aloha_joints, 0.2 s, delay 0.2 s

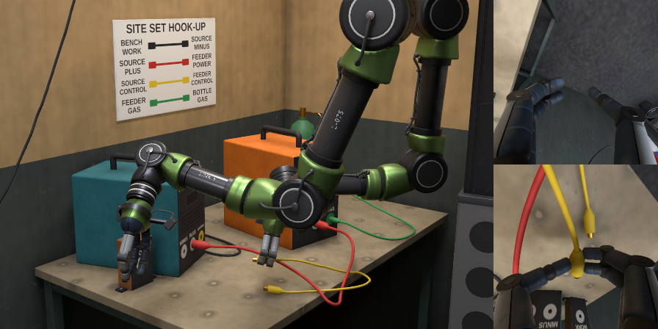R joints -38 -4 96 -37 -87 -75, 430 -30 70, 16 17 -97, -46 88 8, 12, tips 0 -13 125, 12 16 130, -12 16 129. L joints 4 15 88 -50 -103 -88, 545 363 173, 5 17 -98, -28 95 15, 35, tips 0 26 145, 12 -25 146, -12 -26 147. Torso joints 754. Base. Camera -267 1376 712, 46 -86 -24, -88 -47 0
[0.077, 0.253, 1.544, -0.878, -1.802, -1.542, 0.27, 0.000, 0.026, 0.145, 0.012, -0.025, 0.146, -0.012, -0.026, 0.147, -0.656, -0.078, 1.682, -0.650, -1.527, -1.304, 0.10, 0.000, -0.013, 0.125, 0.012, 0.016, 0.130, -0.012, 0.016, 0.129, 0.754, 0.000, 0.000, 0.000]

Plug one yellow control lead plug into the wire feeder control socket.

[0.077, 0.254, 1.544, -0.877, -1.802, -1.542, 0.27, 0.000, 0.026, 0.145, 0.012, -0.025, 0.147, -0.012, -0.025, 0.147, -0.611, -0.095, 1.805, -0.678, -1.710, -1.331, 0.00, 0.000, 0.000, 0.117, 0.012, 0.002, 0.122, -0.012, 0.003, 0.122, 0.754, 0.000, 0.000, 0.000]
